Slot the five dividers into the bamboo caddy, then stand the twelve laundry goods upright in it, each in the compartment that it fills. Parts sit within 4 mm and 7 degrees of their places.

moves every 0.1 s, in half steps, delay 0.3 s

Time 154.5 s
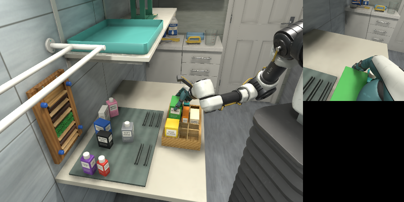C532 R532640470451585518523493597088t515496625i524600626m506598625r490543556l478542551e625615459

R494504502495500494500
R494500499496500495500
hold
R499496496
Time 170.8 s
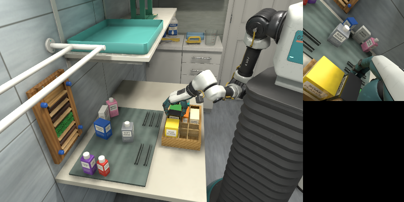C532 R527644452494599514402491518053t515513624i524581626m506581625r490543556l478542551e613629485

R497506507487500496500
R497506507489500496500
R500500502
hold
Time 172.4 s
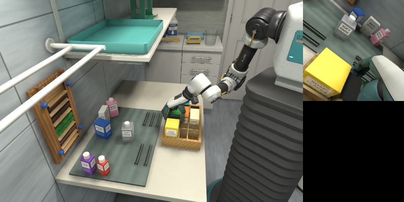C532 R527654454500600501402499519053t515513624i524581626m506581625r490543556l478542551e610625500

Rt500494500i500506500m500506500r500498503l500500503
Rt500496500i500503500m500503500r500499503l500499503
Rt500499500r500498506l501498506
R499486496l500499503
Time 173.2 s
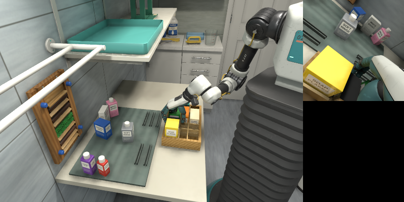C532 R527655454500600501402499519067t515506624i524588626m506587625r490541562l479540556e611625500

R427462510504498501500t500509500i500494500
R395482518506496501500t500502500i500494500m500495500
R374496525506494501500t500503500i500494500
R368498532502492502500i500497499
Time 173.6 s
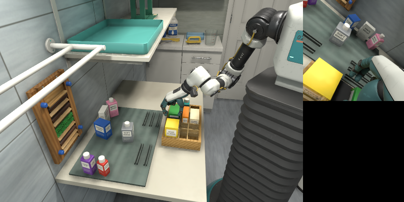C532 R523644454499600501402499519045t515517625i524578626m506576626r490540566l478539560e601622503

R367496539500490500500t500508499i499495499m500496499r500500499l501501499
R367490543494490501500t500503499i500498499m500498499r499500500
R370488546490488500500t500501500i500500501m501500500l501500500
R371488552484486501500i500502500r500500501l500500501
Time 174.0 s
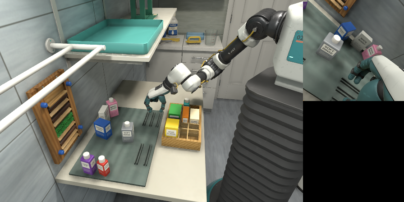C532 R501643459499600505401498515035t515521625i524571626m506571626r490540566l478539560e581611511

R372486558478486502500i500501500
R375480568476488502500
R383472576476492502500
R400470580480494501500
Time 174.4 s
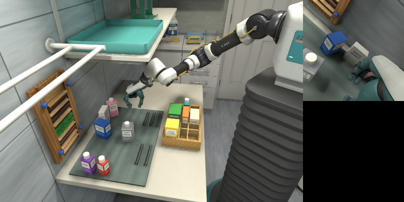C532 R475641468500600499400500507031t515524624i524570626m507570625r490540566l479539560e566598515

R421476574484498503500
R445492558490500504500
R468514536494500503500
R487522516
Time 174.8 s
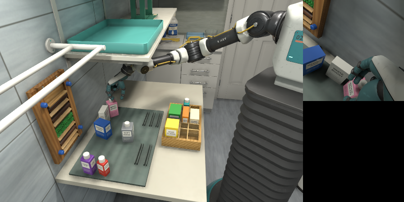C532 R452637482501599484400501501032t515524624i524570625m507570625r490540566l479539560e556589511

R499514504
hold
hold
R504498497500500500500
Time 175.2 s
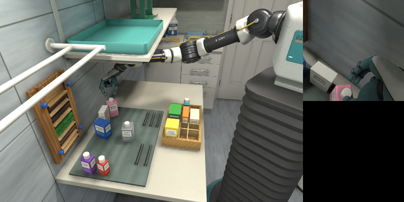C532 R444638491500598478400500501032t515524624i524570625m507570625r490540566l479539560e550588504

hold
R504496497
R506498499
R508506501
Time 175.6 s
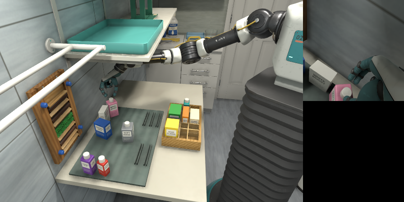C532 R444639491500598478400500501032t515524624i524570625m507570625r490540566l479539560e550588503

R508518501
R508526499
R506528497t500505500i500496500m500495500
R504520497
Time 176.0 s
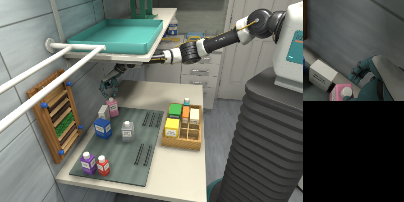C532 R444640491500598478400500501032t515524624i524570625m507570625r490540566l479539560e550589503

R504512499t500505500i500496500m500495500
R504502499t500505500i500496500m500495500
Rt500502500i500496500m500495500
Rt500499500i500496500m499495500
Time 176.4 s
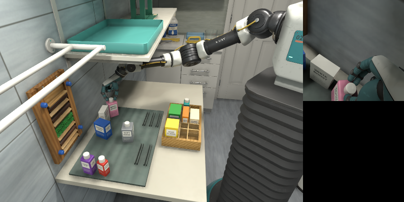C532 R444646491500598478400500501024t515528624i524567625m507566625r490540566l479539560e550590501

Ri500496501m499500500
Ri500496500
Ri500495500
R506498499t500505499i500497499m500499500
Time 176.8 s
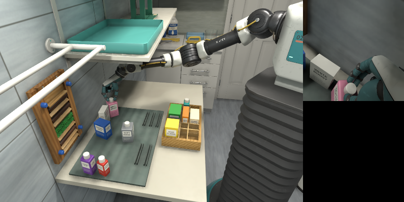C532 R444646491500598478400500501020t515527625i524562625m506562626r490540566l479539560e550591500

Rt501511497i499495498m500495498r500500498l500500498
R506500499500498498500t501517495i498493497m500492497r500500497
Rt502518495i498491497m500491497l501500497
Rt501517495m500492497r500500497
Rr500500497l501501497
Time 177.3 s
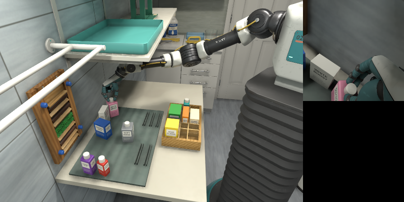C532 R444646491500598478400500501018t515528624i524560626m506562625r490540566l479539560e550591501

Rr500500497
Rr500500497l500500498
R506496499r500500497l500500498
R506484499
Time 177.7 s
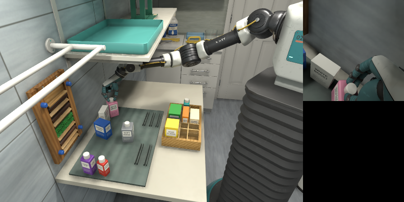C532 R444646491500598478400500500016t515529624i524559625m506561624r490540562l479540556e549590500

R506468499r500501498l500501498
R506448499t501515496i498493498m499494498r500501498l500501498
R512442500500502502500t502516495i498492497m499493497
R524460500500504502500t502514496m500494498r499501499l500501498
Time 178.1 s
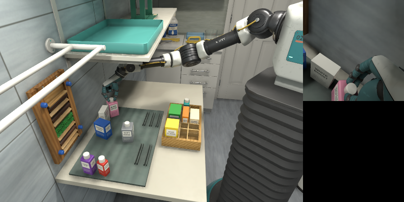C532 R445646491501598478400501500016t515529624i524559625m506561625r490540559l479540554e550590500

R538488496500504500500t502516495m500493497
R546506474500498500500t502517495i499491497m500492497r499502499
R552506447502490500500
R555498418504482499500
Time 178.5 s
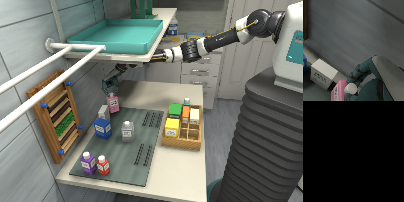C532 R446638491500598479400500501016t515530624i524560625m506561625r490541557l478541551e552587508

R555490404506478499500
R545488415506480499500
R532488438504484499500
R517490469
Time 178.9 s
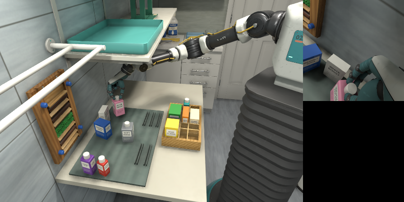C532 R455639483501598480400500496016t515530624i524560625m506561625r490542556l478542551e558587516

hold
hold
R502496500
hold
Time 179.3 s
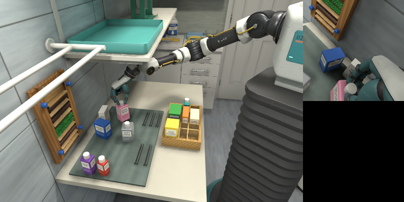C532 R462638470503599483401501486016t515530624i524559625m506561625r490542556l478542551e559590515

B497499498
B489498491
B476497482
B463495473
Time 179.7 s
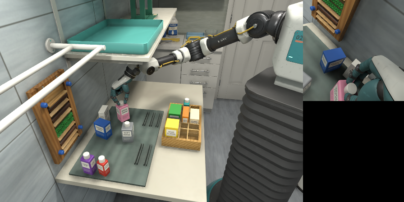C532 R462638470503598483401501486016t515530624i524560625m506561625r490542556l478542551e559590515

B452493465
B445492460
B441493457
B441493456
